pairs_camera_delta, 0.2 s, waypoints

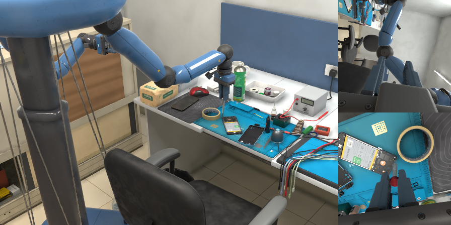R 262 -77 1960, 4 87 49, -62 -36 70, 16. L -242 -317 1980, 85 22 -47, -4 -87 -49, 35. Base. Camera 1774, -4 -87 -49

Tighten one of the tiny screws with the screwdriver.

R: position x=-1 y=+5 z=+2 rotation rx=+0.8 ry=+18.9 rz=+10.6 grip=-15 | L: position x=+1 y=+0 z=+1 rotation rx=+0.2 ry=-0.2 rz=-0.1 | base forward=+0 left=+0 turn_left=+0.0
